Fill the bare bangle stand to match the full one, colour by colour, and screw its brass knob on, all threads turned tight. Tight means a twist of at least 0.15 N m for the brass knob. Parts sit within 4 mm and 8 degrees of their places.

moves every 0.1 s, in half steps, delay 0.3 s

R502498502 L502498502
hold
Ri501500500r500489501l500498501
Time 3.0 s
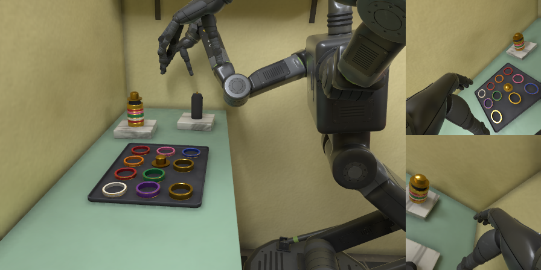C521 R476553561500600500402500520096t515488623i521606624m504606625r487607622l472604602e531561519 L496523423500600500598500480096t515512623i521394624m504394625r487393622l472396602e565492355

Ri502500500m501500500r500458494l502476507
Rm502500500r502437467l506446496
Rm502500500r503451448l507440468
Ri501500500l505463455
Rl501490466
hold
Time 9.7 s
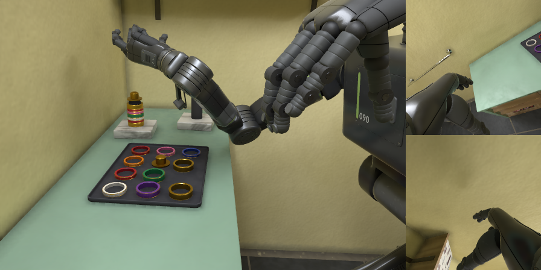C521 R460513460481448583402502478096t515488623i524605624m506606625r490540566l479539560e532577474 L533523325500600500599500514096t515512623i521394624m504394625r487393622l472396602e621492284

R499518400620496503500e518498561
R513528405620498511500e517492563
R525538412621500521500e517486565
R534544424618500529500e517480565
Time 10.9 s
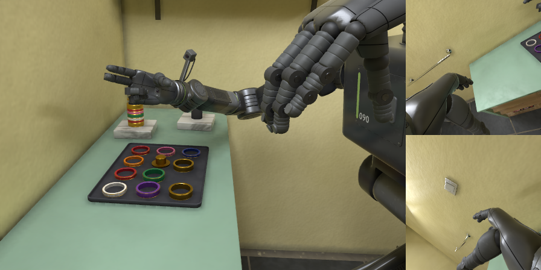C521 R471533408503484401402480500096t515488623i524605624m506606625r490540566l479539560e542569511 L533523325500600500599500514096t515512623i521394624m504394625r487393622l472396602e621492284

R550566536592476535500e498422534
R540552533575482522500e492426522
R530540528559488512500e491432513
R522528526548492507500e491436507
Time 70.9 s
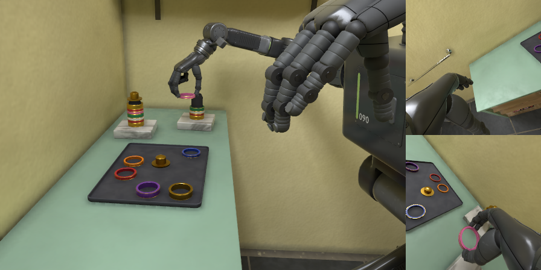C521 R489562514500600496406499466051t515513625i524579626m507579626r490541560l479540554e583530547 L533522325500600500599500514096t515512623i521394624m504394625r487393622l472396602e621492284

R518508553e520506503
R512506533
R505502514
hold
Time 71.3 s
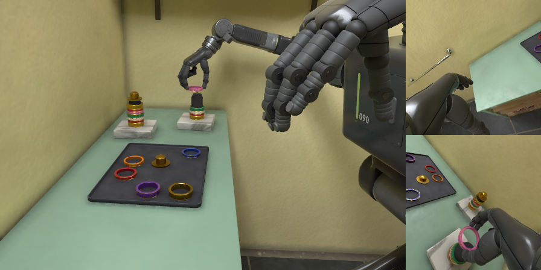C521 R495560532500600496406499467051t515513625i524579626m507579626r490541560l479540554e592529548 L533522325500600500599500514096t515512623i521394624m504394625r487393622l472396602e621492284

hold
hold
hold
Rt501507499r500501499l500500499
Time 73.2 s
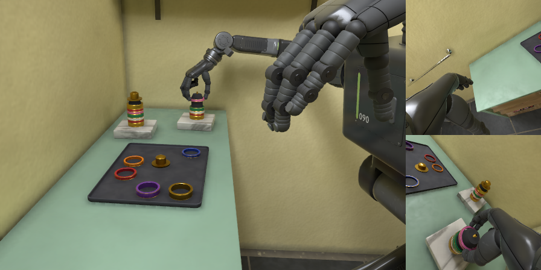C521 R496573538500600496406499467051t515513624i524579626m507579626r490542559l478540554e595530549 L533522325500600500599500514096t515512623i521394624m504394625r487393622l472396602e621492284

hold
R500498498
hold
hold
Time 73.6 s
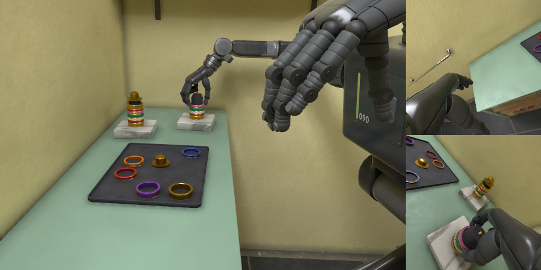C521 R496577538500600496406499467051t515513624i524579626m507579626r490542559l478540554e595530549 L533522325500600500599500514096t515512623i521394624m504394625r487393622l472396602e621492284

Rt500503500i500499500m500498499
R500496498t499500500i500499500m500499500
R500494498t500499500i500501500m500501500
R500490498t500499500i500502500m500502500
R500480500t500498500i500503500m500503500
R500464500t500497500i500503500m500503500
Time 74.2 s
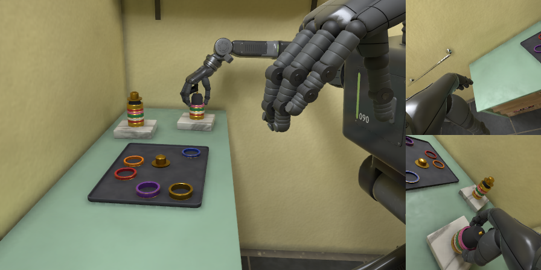C521 R496577538500600496406499467053t515512624i524579626m507579626r490542559l478540554e595530549 L533522325500600500599500514096t515512623i521394624m504394625r487393622l472396602e621492284

R498440498t500496500i500506500m500506500r500500502l500500502
R497422492l500500503
R490426473500498500500l500500503
R480448448500494498500r500500502
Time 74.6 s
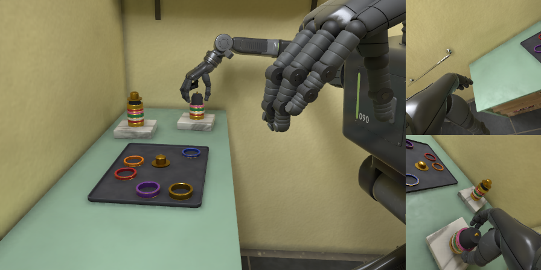C521 R496573538500600496406499467058t515509624i524583626m507583626r490542559l478540554e595529549 L533522325500600500599500514096t515512623i521394624m504394625r487393622l472396602e621492284

R468480421500492498500i499500500l500500502
R459506405500490500500r500500502
R456520394500488500500r500500502
R456522394500488500500r500500502l501500501
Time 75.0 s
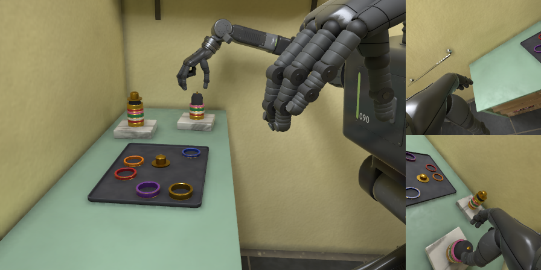C521 R494560532501600496406499465065t515507624i524587626m507587626r490542562l478540557e591529548 L533522325500600500599500514096t515512623i521394624m504394625r487393622l472396602e621492284

R458522395500486500500
R458520395500486502500r500499501l501499501
R458520393500486502500r500499501e431502477
R457520397500486500500
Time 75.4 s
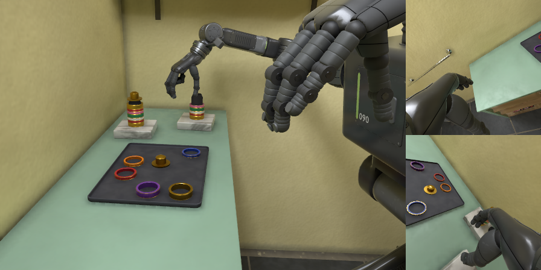C521 R485564511501600497409500457065t515507624i523587626m507587626r490542564l478540559e580530546 L533522325500600500599500514096t515512623i521394624m504394625r487393622l472396602e621492284

R455520396500486500500r500499501
R458522395500486500500
R458522395500484502500
R457520397500484502500
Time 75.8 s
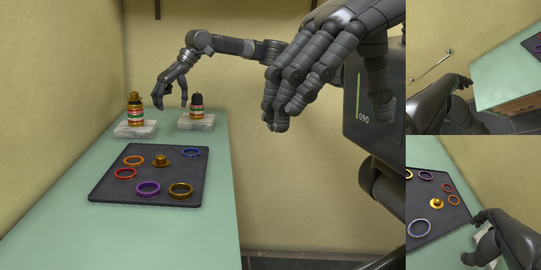C521 R476568491502600497414500449065t515507624i523587626m507587626r490541565l479539559e566531542 L533522325500600500599500514096t515512623i521394624m504394625r487393622l472396602e621492284

R457520397500486502500e426506442
R459520397500488500500e430504439
R458520395500488502500e431506433
R459524397500488502500e433512427
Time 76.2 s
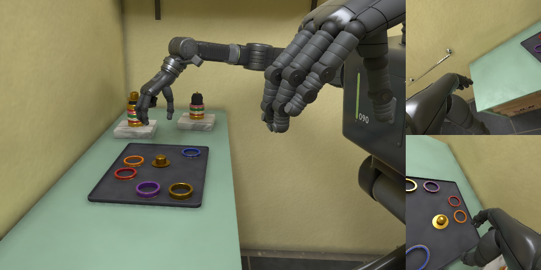C521 R467573470502600497420500440065t515507624i523587626m507587626r490540566l479539559e550534532 L533523325500600500599500514096t515512623i521394624m504394625r487393622l472396602e621492284

R461528403500488502500e441514426
R463532407500490500500
R471538426500492500500
R478538442
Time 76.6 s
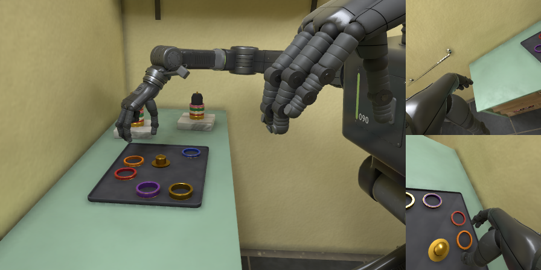C521 R459578449502600497426500433065t515507624i523587626m507587626r490540566l479539559e536535519 L533523325500600500599500514096t515512623i521394624m504394625r487393622l472396602e621492284

R485530463500498502500
R490522475
R497510490
hold
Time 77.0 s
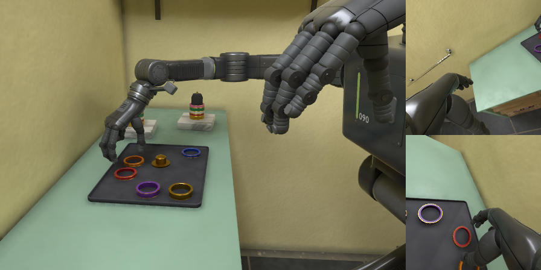C521 R453585435503600498429500430065t515507624i523587626m507587626r490540566l479539559e527539505 L533523325500600500599500514096t515512623i521394624m504394625r487393622l472396602e621492284

R502498502
hold
hold
hold
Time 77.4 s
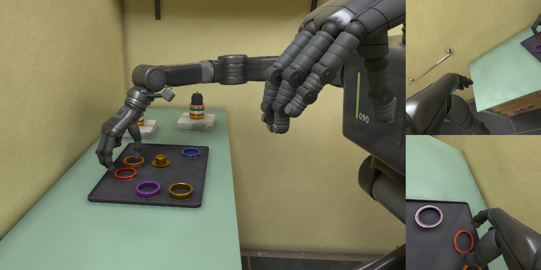C521 R452588432502600498429500429065t515507624i523587626m507587626r490540566l479539559e526540502 L533523325500600500599500514096t515512623i521394624m504394625r487393622l472396602e621492284

hold
R504496504
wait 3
R502506500
R502516500498500502500
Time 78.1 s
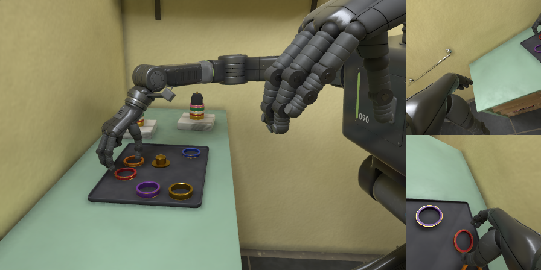C521 R452588432502600498429500429065t515507624i523587626m507587626r490540566l479539559e526540503 L533523325500600500599500514096t515512623i521394624m504394625r487393622l472396602e621492284

R502526500
R502530502
R500526500
R502522500
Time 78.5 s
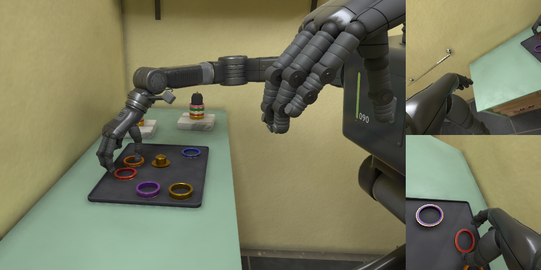C521 R452590432502600497429499429065t515507624i523587626m507587626r490540566l479539559e526541503 L533523325500600500599500514096t515512623i521394624m504394625r487393622l472396602e621492284

R502512500
R502508502
hold
hold
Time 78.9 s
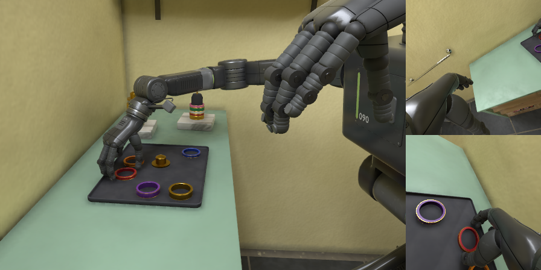C521 R452596432501600497429499429065t515507624i523587626m507587626r490540566l479539559e526544502 L533523325500600500599500514096t515512623i521394624m504394625r487393622l472396602e621492284

Rm499500500
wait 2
Rt500506500i500495500m500494500
Rt500511500i500490500m500490500
Rt500504500i501500500m500498500
Rt500507500i500499500m500498500r500500497l500500498
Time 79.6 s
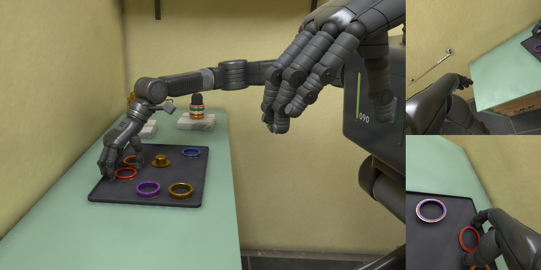C521 R452596432501600497429498429065t515507624i523587626m506587625r490540566l479539559e526544502 L533523325500600500599500514096t515512623i521394624m504394625r487393622l472396602e621492284

Rt500507499i500499499m500499499
Rr500500497l500500497
R502496500i500498500m500497500r500500497
R502484500t500506500i500498500m500497500l501501498
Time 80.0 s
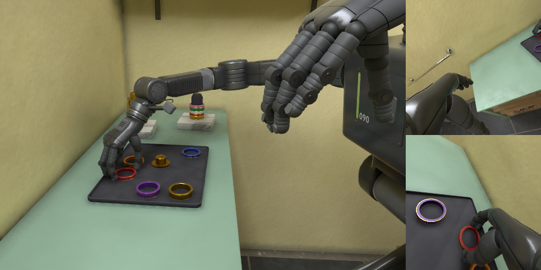C521 R452596432501600497429499429055t515512624i524583626m506581625r490540565l479539559e526544502 L533523325500600500599500514096t515512623i521394624m504394625r487393622l472396602e621492284

R502464502i500497500r500501498l500501498e500480506
R504442506m500496499e499468510
R510428523r499501498l500501498
R521424546
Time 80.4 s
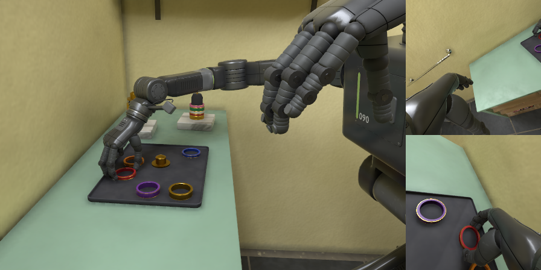C521 R452596432502600497429499429052t515514624i524581625m506581625r490540561l479539556e526544502 L533523325500600500599500514096t515512623i521394624m504394625r487393622l472396602e621492284

R531432574
R541450595
R546464608
R548470612500502498500e566486579
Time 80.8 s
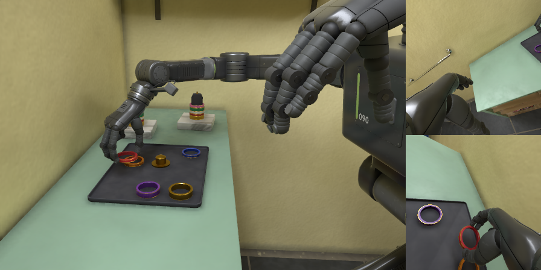C521 R454583436501600497429498429051t515514624i524581625m506580625r490541559l478541553e528538507 L533523325500600500599500514096t515512623i521394624m504394625r487393622l472396602e621492284

R546470610e567484571
R546470612
R548470610
R548470610
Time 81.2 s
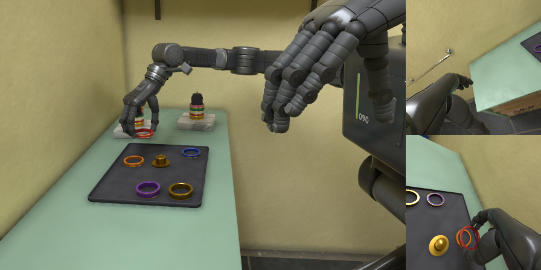C521 R462575456501600497429498430051t515514624i524581625m506580625r490541559l478541553e539535523 L533523325500600500599500514096t515512623i521394624m504394625r487393622l472396602e621492284

R548470610
R546470610500502498500
R548470610
R546470608
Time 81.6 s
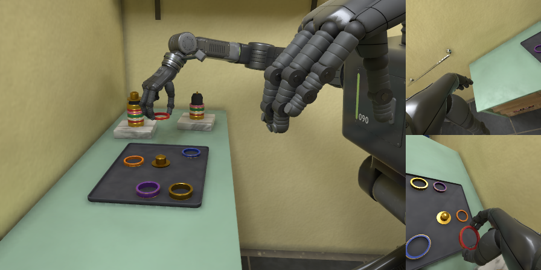C521 R471569478501600497428498430051t515514624i524581625m506580625r490541559l478541553e553533535 L533523325500600500599500514096t515512623i521394624m504394625r487393622l472396602e621492284

R548472610
R546474610
R546482610500502498500
R546490608
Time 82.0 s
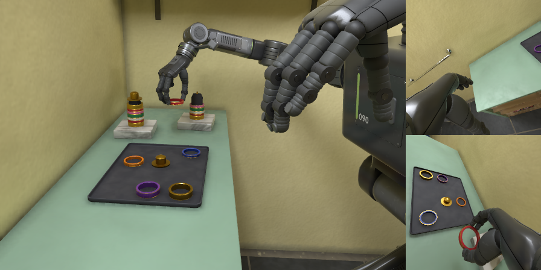C521 R480563500502600496428499431051t515514624i524581625m506580625r490541559l478541553e567532542 L533522325500600500599500514096t515512623i521394624m504394625r487393622l472396602e621492284

R543500599
R538506587
R529510566
R521508546
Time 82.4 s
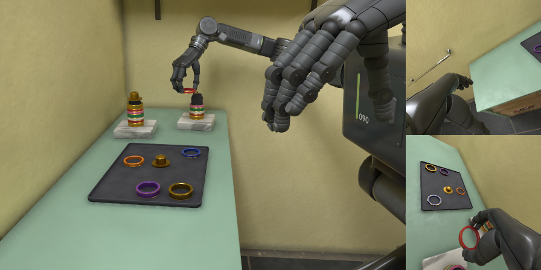C521 R490560522502600496427499431051t515514624i524581625m506580625r490541559l478541553e578531546 L533522325500600500599500514096t515512623i521394624m504394625r487393622l472396602e621492284

R510504523
R503500510
hold
R500498498
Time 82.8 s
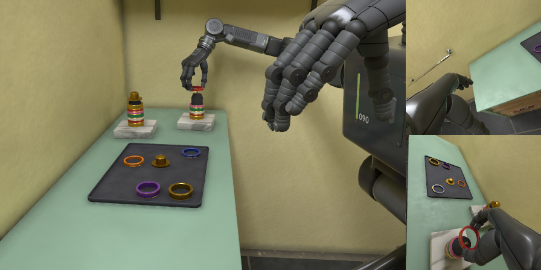C521 R496562537502600496427499431051t515514624i524581625m506580625r490541559l478541553e584530547 L533522325500600500599500514096t515512623i521394624m504394625r487393622l472396602e621492284

hold
hold
R500504498
R500514498
R502528498
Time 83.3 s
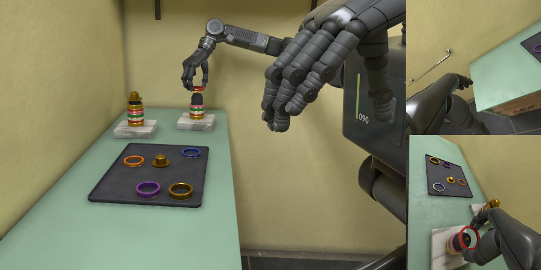C521 R496562538502600496427499431051t515514624i524581625m506580625r490541559l478541553e584530547 L533522325500600500599500514096t515512623i521394624m504394625r487393622l472396602e621492284

R502540498
R500546498
R500544498
R500534498
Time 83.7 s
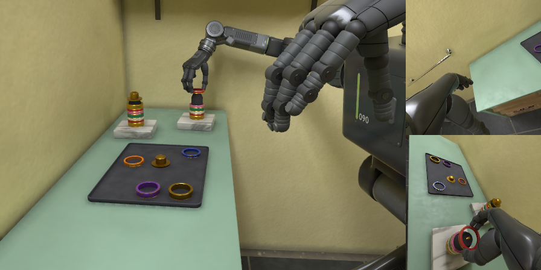C521 R496565538502600496427499431051t515514624i524581625m506580625r490541559l478541553e585530548 L533522325500600500599500514096t515512623i521394624m504394625r487393622l472396602e621492284

R500522498
R500508498
hold
hold
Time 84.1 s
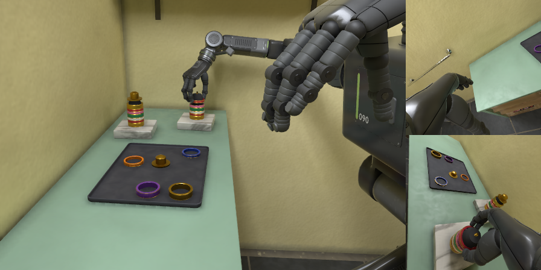C521 R496574538503600496427499431051t515514624i524581625m506580625r490541559l478541553e586530548 L533522325500600500599500514096t515512623i521394624m504394625r487393622l472396602e621492284

hold
hold
R500498498
R498498496
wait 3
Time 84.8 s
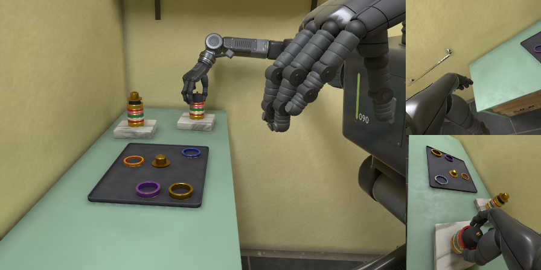C521 R496575538502600496427499432051t515514624i524581625m506580625r490541559l478541553e586530548 L533522325500600500599500514096t515512623i521394624m504394625r487393622l472396602e621492284

Rt500503500i500499500m500499500
R500496498t500501500i500500501m500499500
R500494498t500499500i500501500m500501500
R500490498t500498500i500502500m500502500
R502478498t500498500i500503500m500503500
R502462498t500497500i500503500m500503500
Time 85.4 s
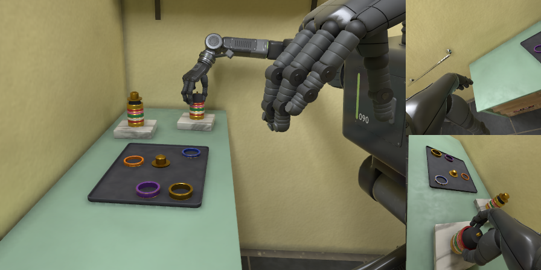C521 R496575538502600496427499432053t515513624i524581626m506580625r490541559l478541553e586530548 L533522325500600500599500514096t515512623i521394624m504394625r487393622l472396602e621492284

R500438494t500495500i500504500m500504500r500500502l500500502
R499422482500502500500t500496500l500500503
R498438452m500502500l501498505
R496468419500504500500r500500502l501498503
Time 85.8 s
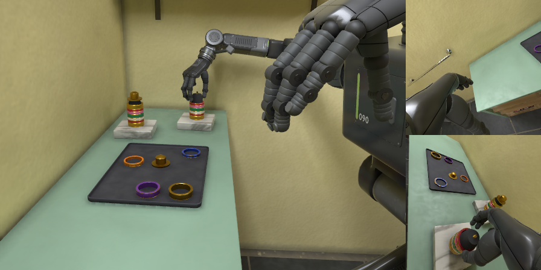C521 R496570538502600496427499432059t515510624i524584626m506584625r490541559l478541553e586530548 L533522325500600500599500514096t515512623i521394624m504394625r487393622l472396602e621492284

R494498393502504500500r500500502l501499503
R494512383500506500500r500500502
R495520377500506500500r500500502l500500501
R495520377500506502500r500500502
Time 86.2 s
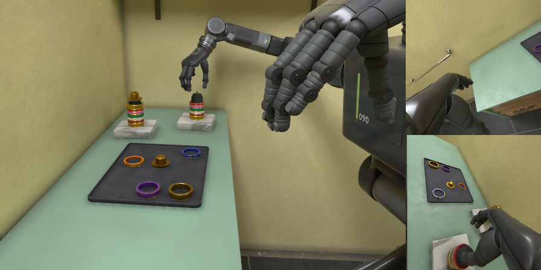C521 R496560527502600496426499433064t515507624i524587626m506586625r490541562l479539558e585530548 L533522325500600500599500514096t515512623i521394624m504394625r487393622l472396602e621492284

R493520377500506502500r500500502
R493520377498506500500e458506493
R493520379498506500500e449502488
R495518379500508500500
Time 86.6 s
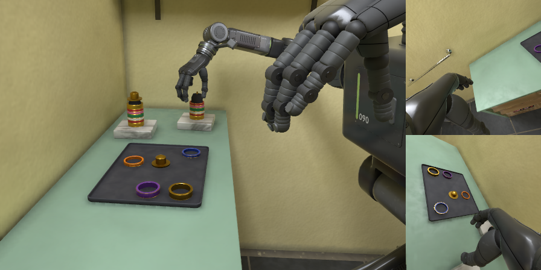C521 R494564503502600497423500436064t515507624i524587626m506586625r490541565l478539559e583530547 L533522325500600500599500514096t515512623i521394624m504394625r487393622l472396602e621492284

R495520379500508500500
R495520379500508502500
R495520379500506502500
R495520381500506500500e415508454
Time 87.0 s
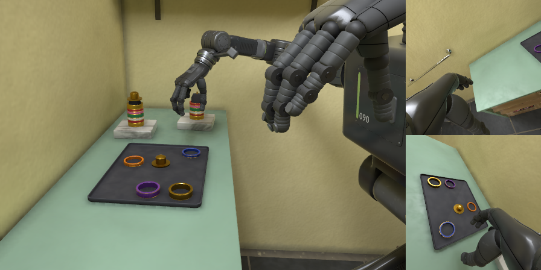C521 R493569479502600497420500440064t515507624i524587626m506586625r490541566l478539559e573531544 L533523325500600500599500514096t515512623i521394624m504394625r487393622l472396602e621492284

R495520379498508500500e410508441
R493518381500508502500e411508433
R495520379500506502500e411514423
R495520381500506500500e416514418
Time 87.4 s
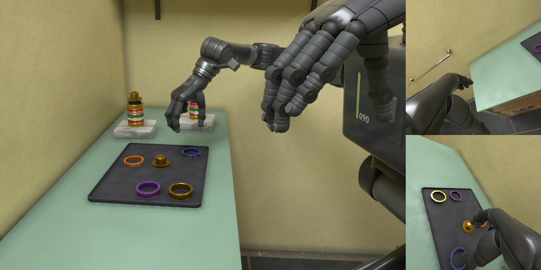C521 R492573455502600497417500443064t515507624i524587626m506586625r490541566l478539559e556534537 L533523325500600500599500514096t515512623i521394624m504394625r487393622l472396602e621492284

R496526383498506500500e422518410
R496532391e434520411
R497540408500504502500e448524420
R497540428e463524435
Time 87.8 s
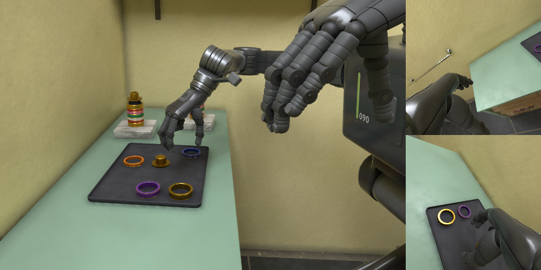C521 R490577431501600497415500448064t515507624i524587626m506586625r490541566l478539559e539536522 L533523325500600500599500514096t515512623i521394624m504394625r487393622l472396602e621492284

R500534452
R500522470
R501512488
hold
